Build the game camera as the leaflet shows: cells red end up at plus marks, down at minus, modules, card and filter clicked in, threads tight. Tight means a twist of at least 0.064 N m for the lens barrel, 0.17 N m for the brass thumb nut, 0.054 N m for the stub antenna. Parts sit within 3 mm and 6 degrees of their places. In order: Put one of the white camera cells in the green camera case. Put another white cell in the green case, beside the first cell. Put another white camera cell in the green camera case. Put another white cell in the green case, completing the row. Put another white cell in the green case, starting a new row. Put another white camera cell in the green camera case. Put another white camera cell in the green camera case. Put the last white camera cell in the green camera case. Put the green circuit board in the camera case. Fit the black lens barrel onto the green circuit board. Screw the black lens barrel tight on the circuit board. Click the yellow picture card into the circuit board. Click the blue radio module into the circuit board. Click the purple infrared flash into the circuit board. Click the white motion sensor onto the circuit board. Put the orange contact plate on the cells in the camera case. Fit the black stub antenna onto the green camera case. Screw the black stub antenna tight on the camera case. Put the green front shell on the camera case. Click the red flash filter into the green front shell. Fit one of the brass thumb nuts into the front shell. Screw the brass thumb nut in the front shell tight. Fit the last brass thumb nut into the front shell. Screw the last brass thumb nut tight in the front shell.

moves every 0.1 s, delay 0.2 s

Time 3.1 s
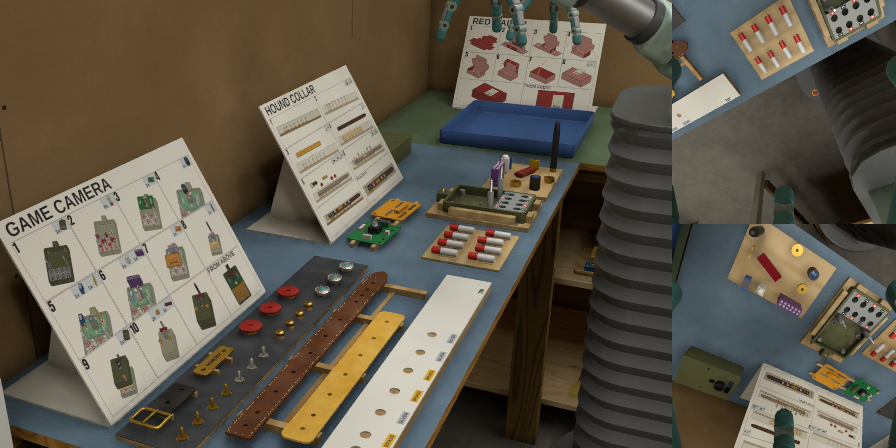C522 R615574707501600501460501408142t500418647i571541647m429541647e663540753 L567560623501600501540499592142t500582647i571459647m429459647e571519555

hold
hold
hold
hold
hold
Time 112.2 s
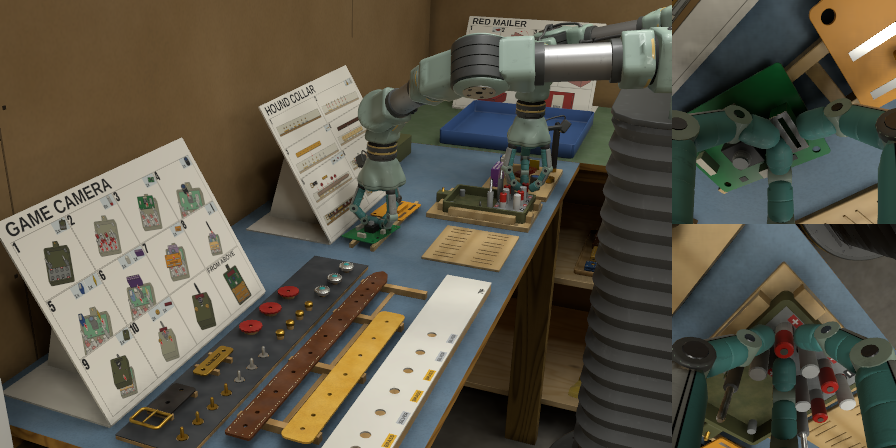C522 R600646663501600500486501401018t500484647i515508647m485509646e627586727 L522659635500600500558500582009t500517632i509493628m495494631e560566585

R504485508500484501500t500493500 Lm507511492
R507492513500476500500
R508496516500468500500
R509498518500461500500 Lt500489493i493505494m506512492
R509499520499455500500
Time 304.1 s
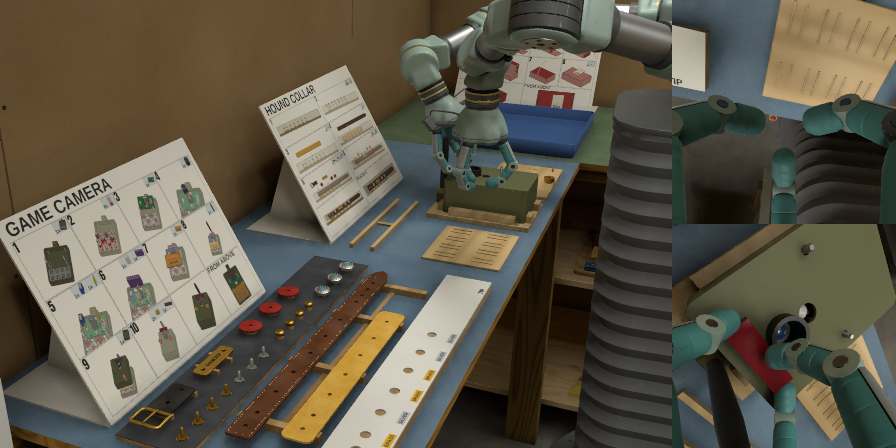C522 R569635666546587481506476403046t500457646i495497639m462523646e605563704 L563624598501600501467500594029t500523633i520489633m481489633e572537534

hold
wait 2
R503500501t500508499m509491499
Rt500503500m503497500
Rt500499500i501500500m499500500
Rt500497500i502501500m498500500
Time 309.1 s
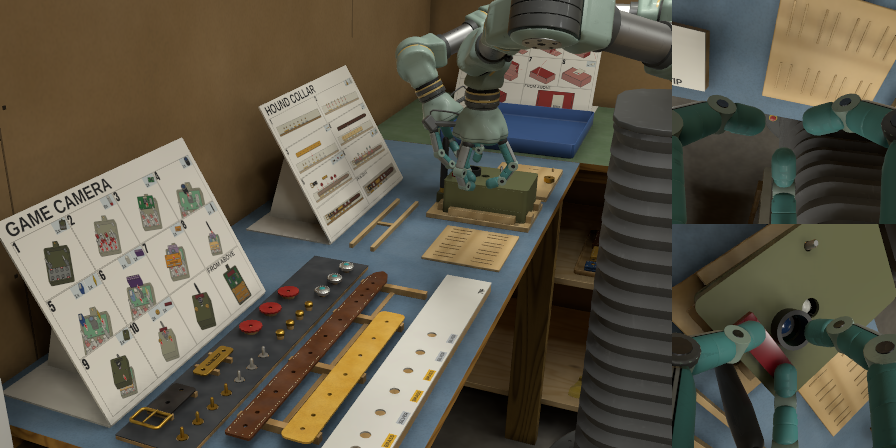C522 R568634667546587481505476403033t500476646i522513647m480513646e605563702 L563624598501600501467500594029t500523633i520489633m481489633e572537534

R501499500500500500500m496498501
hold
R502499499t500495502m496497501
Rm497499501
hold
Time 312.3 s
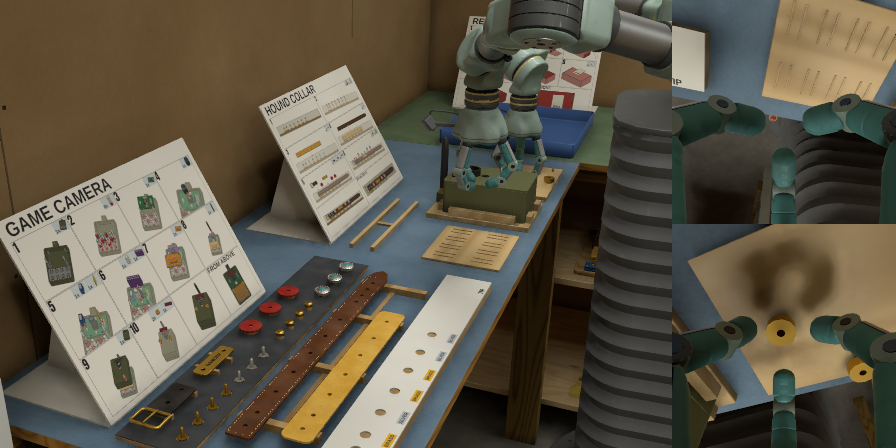C522 R603651695501600500596499528044t500470646i526515647m474515646e640560746 L563624598501600500467500594029t500523633i520489633m481489633e572537534

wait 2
Rt500498501i502501500m498501501
Rt500485504i513508503m487507504
Rt500470505i529517504m471517505
Rt500456500i539523500m461522500
Rt500465497i534520497m466520496
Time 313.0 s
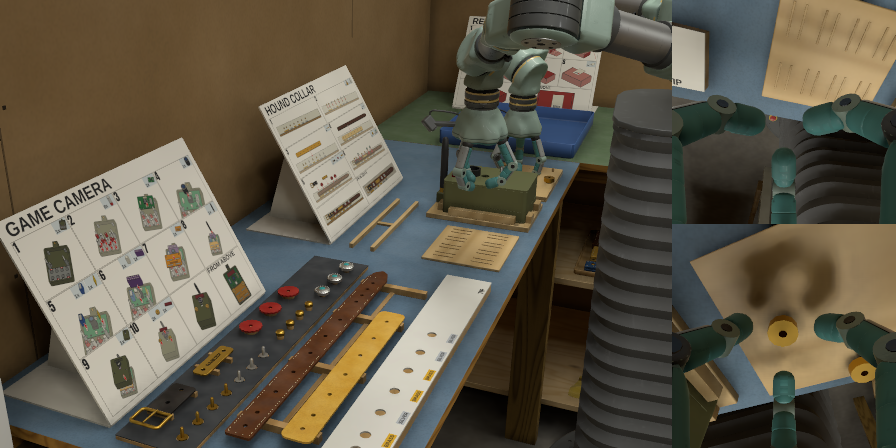C522 R603651695501600500596499528059t500462649i532518649m468519649e640560746 L563624598501600500467500594029t500523633i520489633m481489633e572537534

Rt500475495
hold
hold
hold
Rt500501500
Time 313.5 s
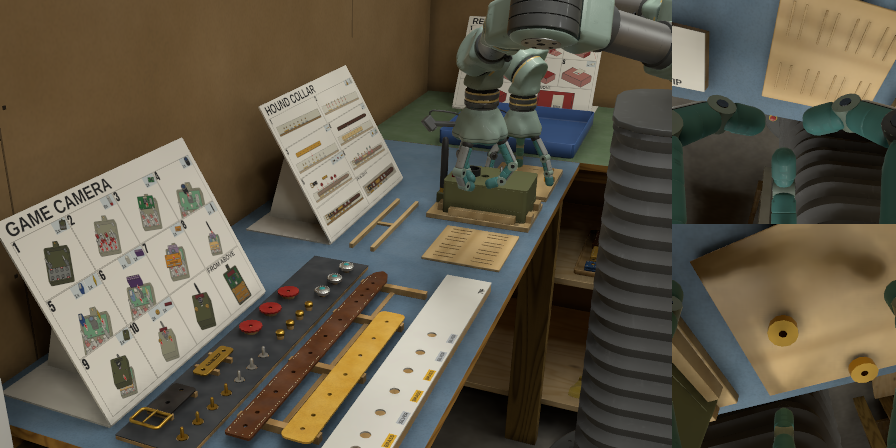C522 R603651695501600500596499528142t500418647i570541647m429541647e640560746 L563624598501600500467500594029t500523633i520489633m481489633e572537534

Rt500512500i493496499m507496500
R501500500t500513500i490494499m510494500
Rt500511500m510494500
R501501500t500507499i491495499m509495499
Rt500506500i490494500m510494500
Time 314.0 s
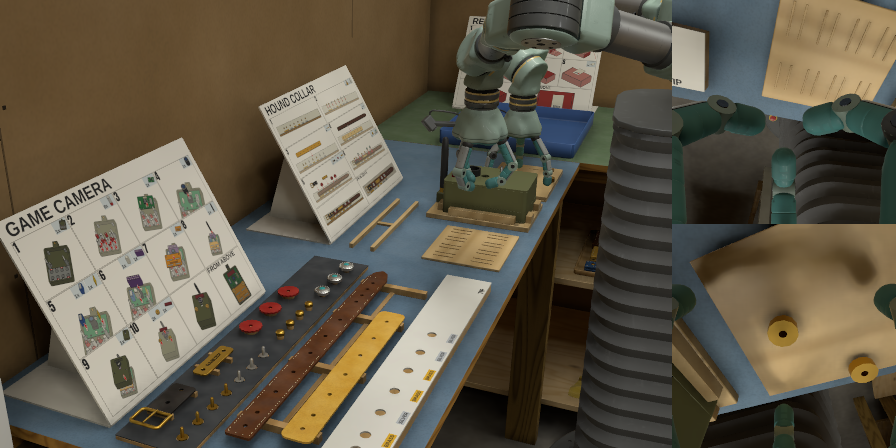C522 R603651695501600500596499528128t500429647i562536647m437537647e640560746 L563624598501600500467500594029t500523633i520489633m481489633e572537534

Rt500505500i489494500m510494500
R501500499t500506500i489493500m511494500
R501501499501500501500t500507500i489494500m510494500
Rt500507500i489494500m510494500
R501501500t500508500i489494498m510494499
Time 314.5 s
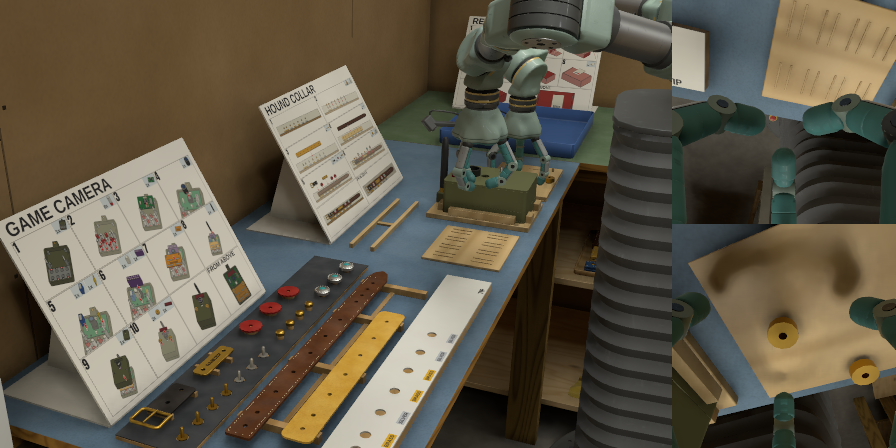C522 R603651695501600500596499528101t500438647i548528646m451528647e640561746 L563624598501600500467500594029t500523633i520489633m481489633e572537534

R501500500500500500500t500508500i490494494m510494495
R501500500t500509500i490494490m510494491
R501500500t500509500i489493488m512493487
Rt500511495i490494491m510494490
R501500499t500512491i491494495m510495494
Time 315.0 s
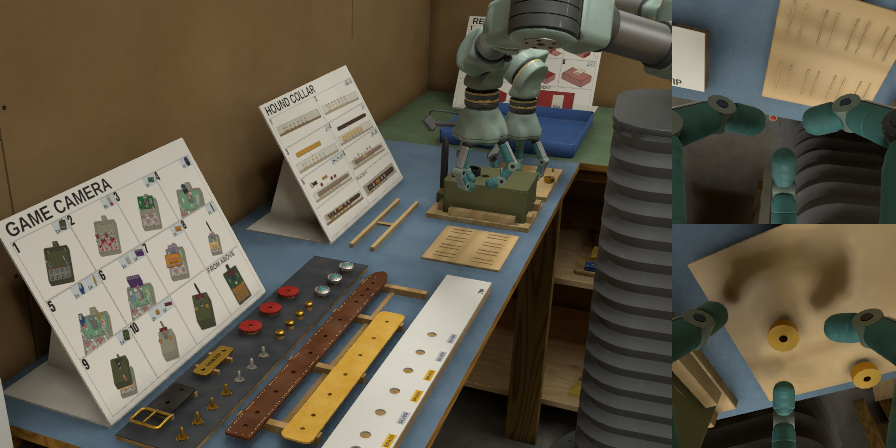C522 R603652695500600500596500528071t500449647i534520641m465520642e639561746 L563624598501600500467500594029t500523633i520489633m481489633e572537534

R501500499t500512488i496498498m507496498
R501501499t500513490i496498500
Rt500510494
R501501500t500508497
Rt500505499
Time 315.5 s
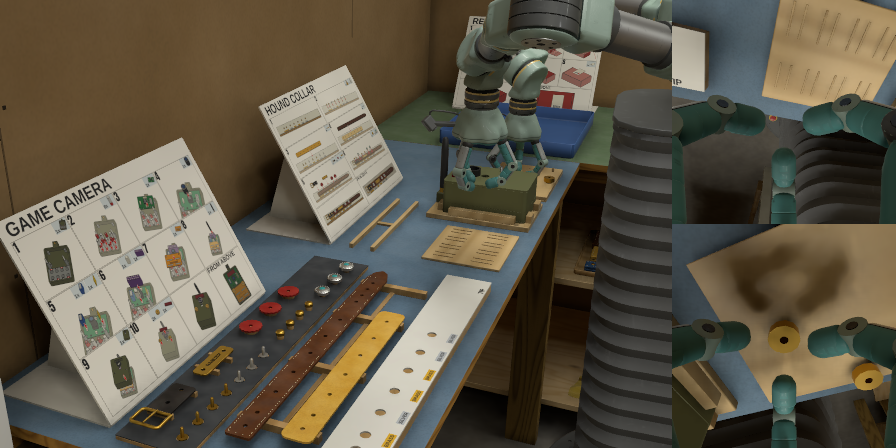C522 R603653695500600500596500528038t500469634i522513632m479512632e639561746 L563624598501600500467500594029t500523633i520489633m481489633e572537534

R501500500t500495503i498499499m501499500
R501500500t500495502i495497498m505497498
Rt500503499i500499500m501500500
R501500500t500506498m499500501
R501500500i502501501m498501501
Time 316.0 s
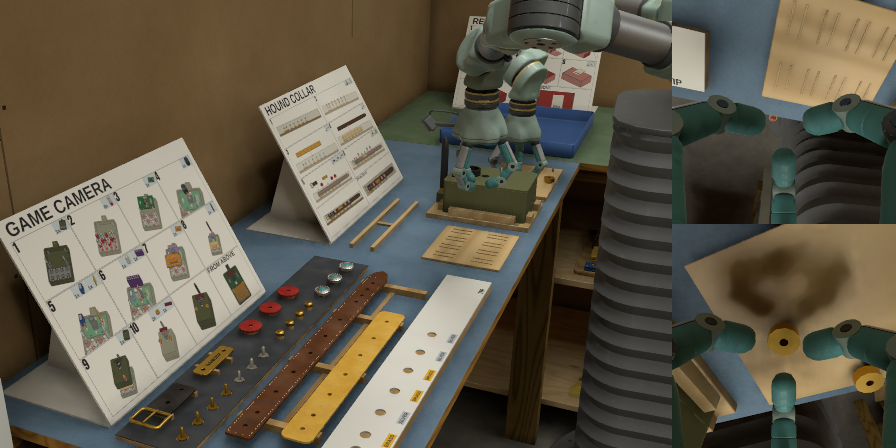C522 R603653695500600500596500528033t500470635i519511632m481511632e639562746 L563624598501600500467500594029t500523633i520489633m481489633e572537534

hold
Rt500501500
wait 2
R500509500
R500518500
R501518500
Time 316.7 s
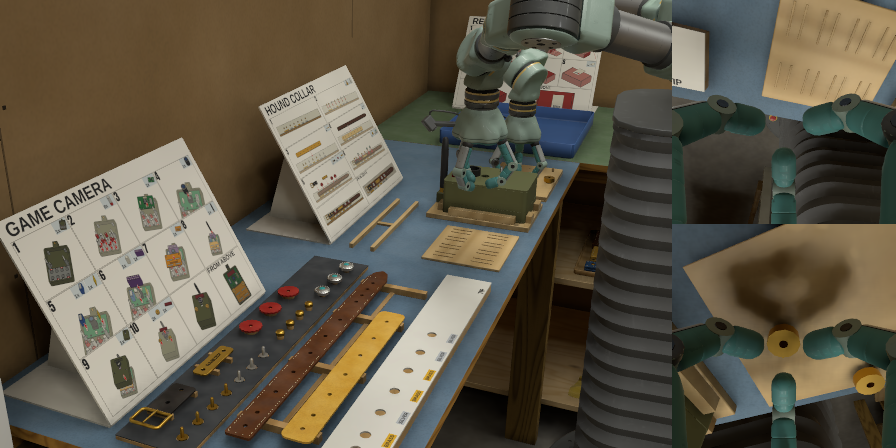C522 R603654695500600500596500528030t500476633i520511632m480511633e639562746 L563624598501600500467500594029t500523633i520489633m481489633e572537534

Rt500504500i496498500m504498500
Rt500505500
Rt500505500i496498500m504498500
Rt500504500i496498500m504498500
Rt500501500i496498500m504497500
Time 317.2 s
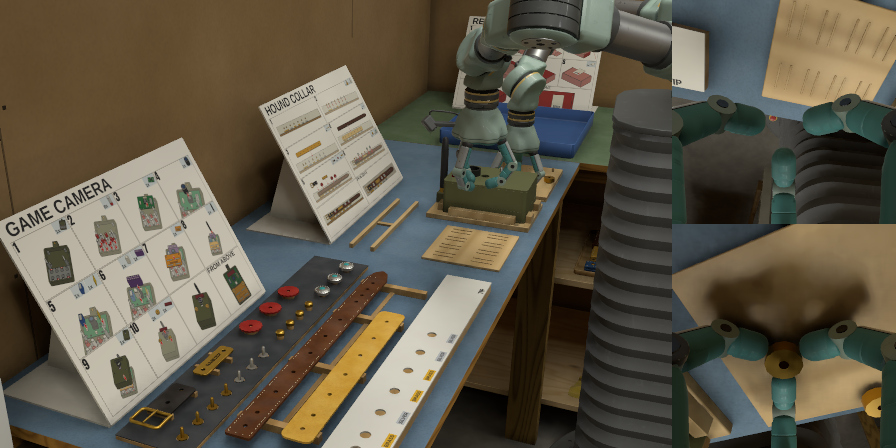C522 R603659695500600500596500528024t500480633i517510633m483510633e638566745 L563624598501600500467500594029t500523633i520489633m481489633e572537534

Rt500500498i498499498m502499498
Rt500502497i495497496m505497496
Rt500505496i492495494m508496494
Ri493496495
Rm507496496
hold
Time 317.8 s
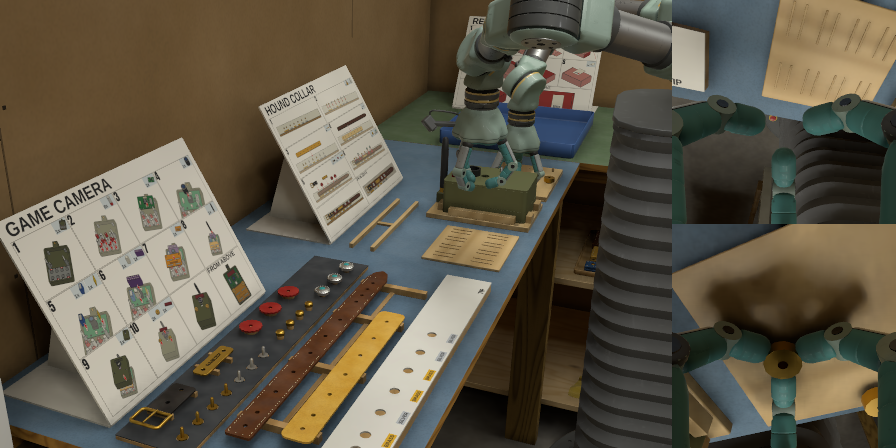C522 R603659695500600500596500528020t500481632i515508632m485508632e638566745 L563624598501600500467500594029t500523633i520489633m481489633e572537534

hold
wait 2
R501497500
R501488499500497500500
R500477498500493500500
R499470495500485501500e497475497
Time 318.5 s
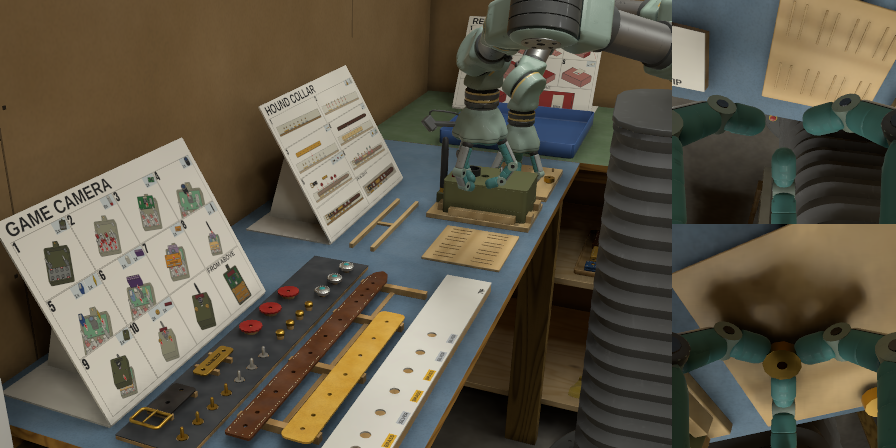C522 R603659695500600500596500528019t500481632i515508631m485508632e638566745 L563624598501600500467500594029t500523633i520489633m481489633e572537534

R497469492500478501500
R495472488500471500500
R494475485500468500500
R493479483500467500500
R492483482500467500500
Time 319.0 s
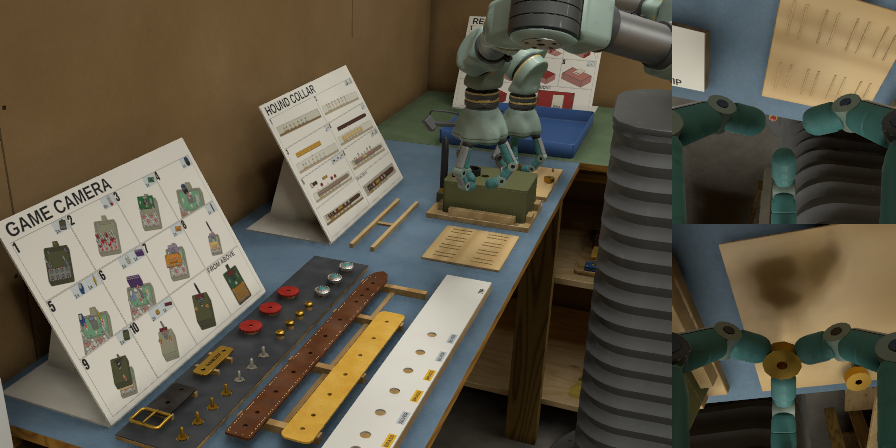C522 R601648693499600500586501551019t500481632i515508631m485508632e637556744 L563624598501600500467500594029t500523633i520489633m481489633e572537534

R492485481500467500500i495496497m506496496
R491486481500465500500
R491487479500462500500
R490488478500460500500
R490490477500459500500
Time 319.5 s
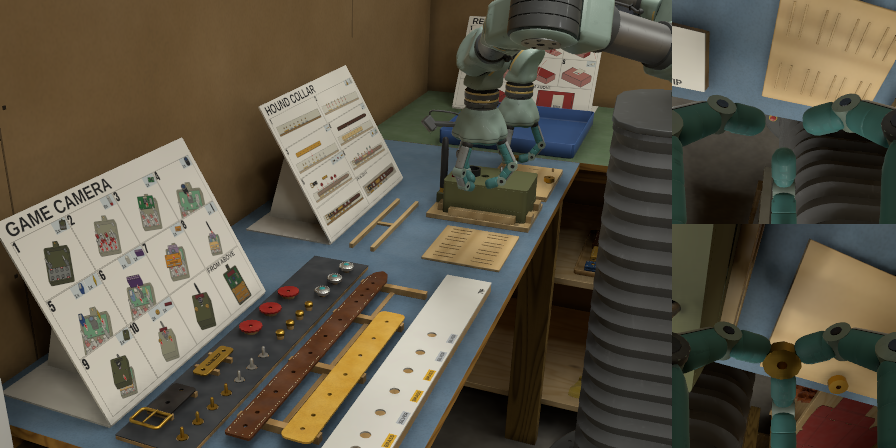C522 R597641685500600500550500587019t500481632i515508631m485508632e631549738 L563624598501600500467500594029t500523633i520489633m481489633e572537534

R490490477500459500500
R490490477500458500500
R490490476500458500500e483489476
R489491476500458500500e483488474
R489491476500458500500
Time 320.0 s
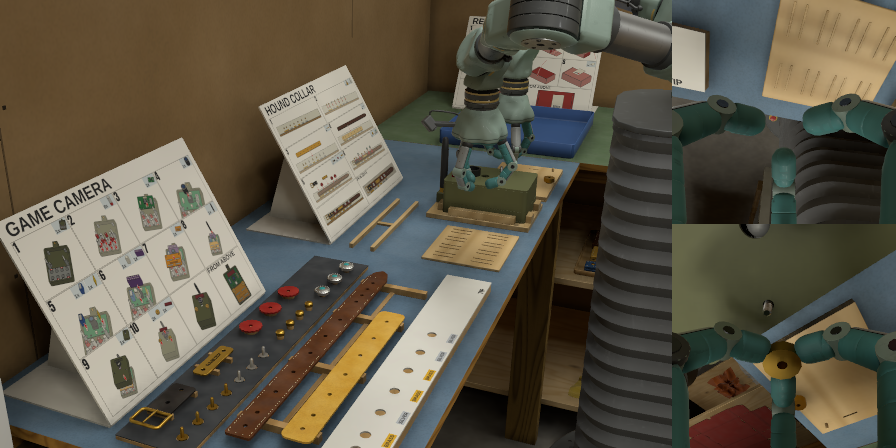C522 R592637675500600500490500599019t500481632i515508632m485508632e623543728 L563624598501600500467500594029t500523633i520489633m481489633e572537534

R489491476500458500500
R489490474499458500500
R488490472499458500500
R487490471500459500500
R486492470500461501500
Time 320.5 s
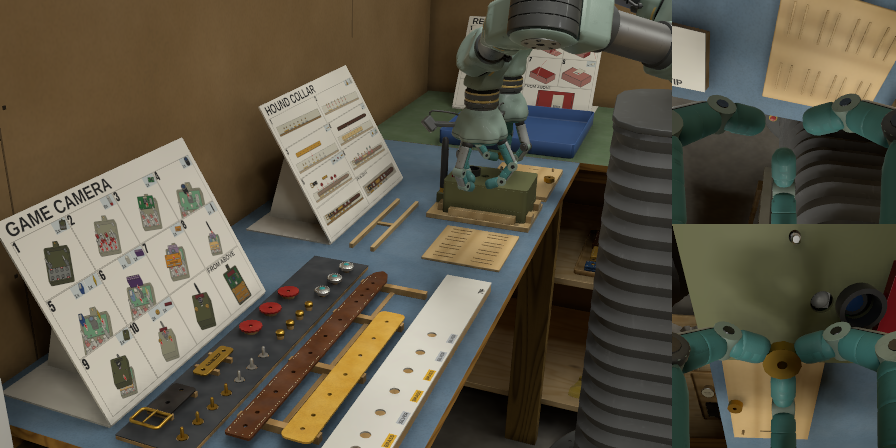C522 R587633664500600500432500573019t500481632i515508632m485508632e616538717 L563624598501600500467500594029t500523633i520489633m481489633e572537534

R486495470500465501500
R490502477500474500500
R495508485500484500500
R499508494500492500500
hold
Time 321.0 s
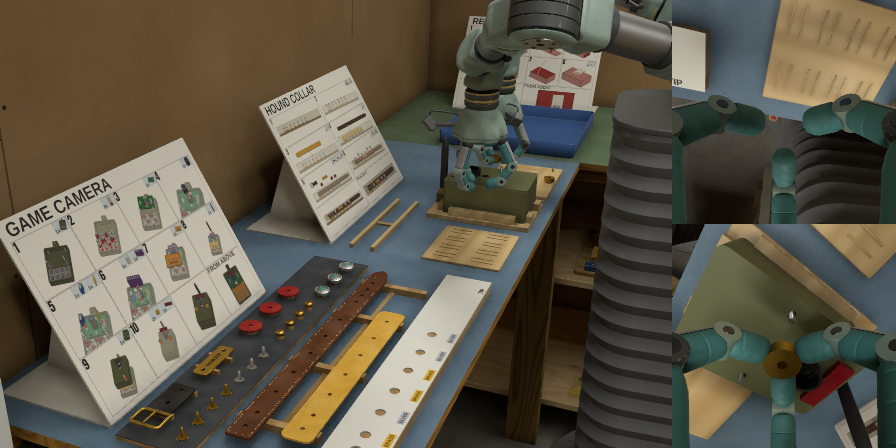C522 R580631651500600500403500526019t500481632i515508632m485508632e610537705 L563624598501600501467500594029t500523633i520489633m481489633e572537534

R501500501
hold
hold
hold
R501501500i495495496m505495496
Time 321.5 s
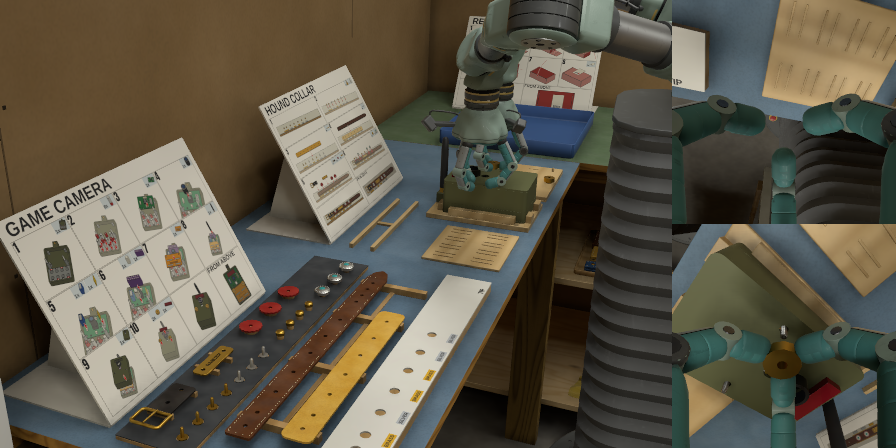C522 R580633650500600500402500519019t500481632i515508632m485508632e609539703 L563624598501600500467500594029t500523633i520489633m481489633e572537534

R501503500
R501505500
R501505501499500500500
R501505501
R501505501
R501505500
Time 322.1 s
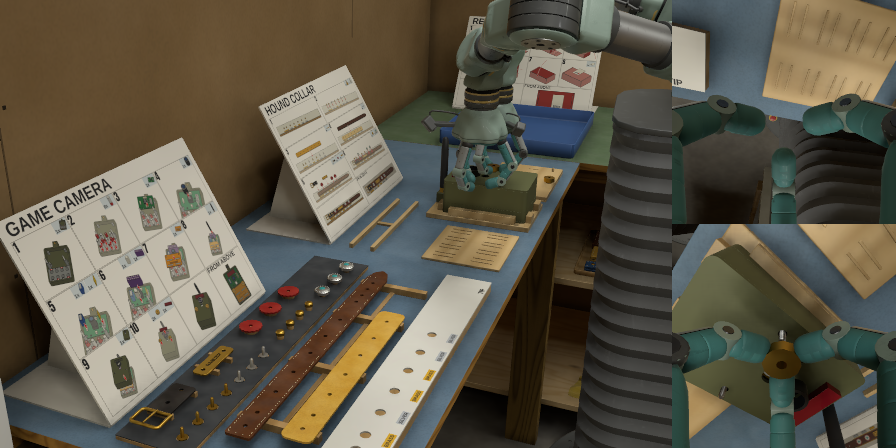C522 R579635649500600500402500519019t500481632i515507631m485507631e608540703 L563624598501600501467500594029t500523633i520489633m481489633e572537534

R501505500
hold
hold
R502501500
R502503500
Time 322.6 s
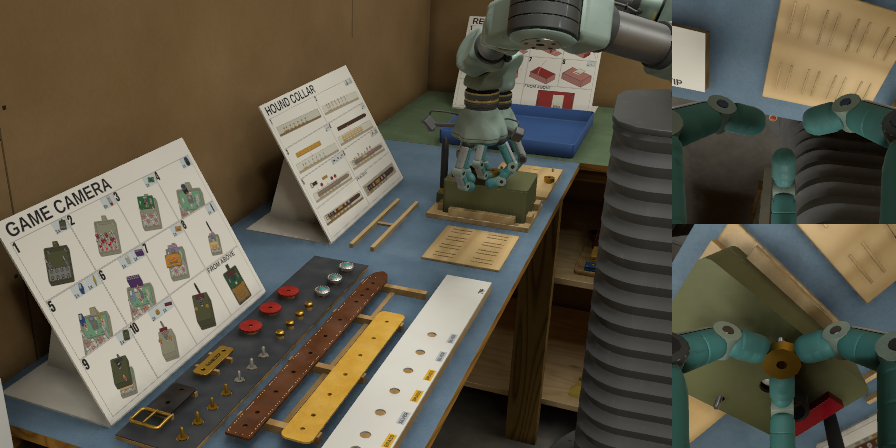C522 R579638649500600500402500519019t500481632i515507631m485507631e608542703 L563624598501600501467500594029t500523633i520489633m481489633e572537534

R502505500
R501505501
R501504501
R502498501
hold
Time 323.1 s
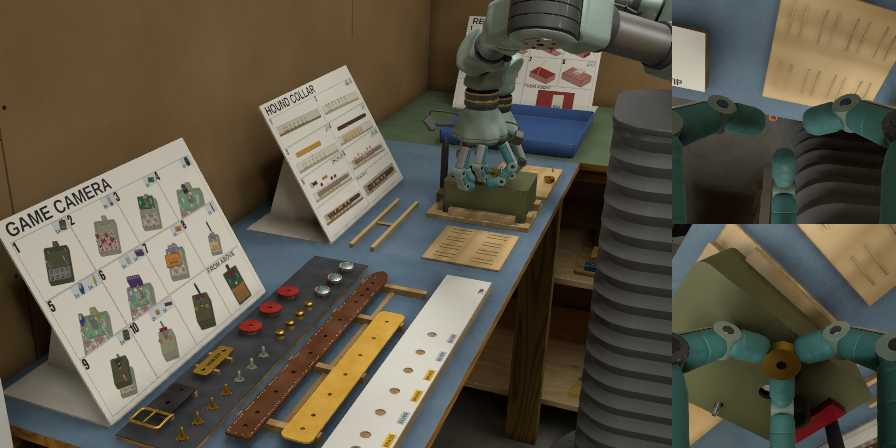C522 R579639649500600500402500519019t500481632i515507631m485507631e607543703 L563624598501600501467500594029t500523633i520489633m481489633e572537534

hold
hold
hold
hold
R501499501
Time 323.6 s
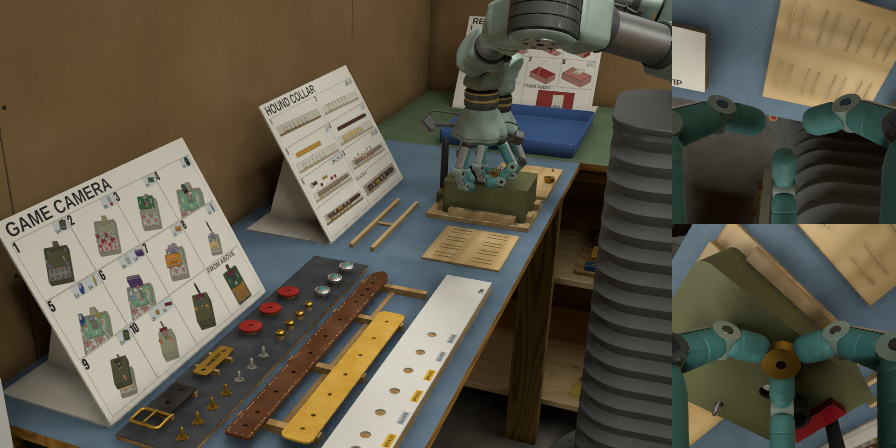C522 R579639649500600500402500519019t500481632i515507631m485507631e607543703 L563624598501600500467500594029t500523633i520489633m481489633e572537534

R500499503
R499499503
R499499503
R500499501
R500500499
hold
